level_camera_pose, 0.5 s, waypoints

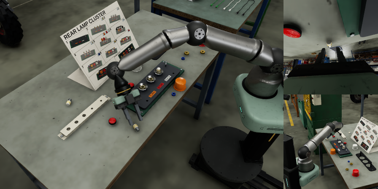R -22 767 578, 37 71 -60, 85 0 53, 36. Base. Camera 810, 0 73 69, 100 -1 0
R494692395537571440585500553036 B500500500

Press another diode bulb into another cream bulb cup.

R494696394537571440585500552036
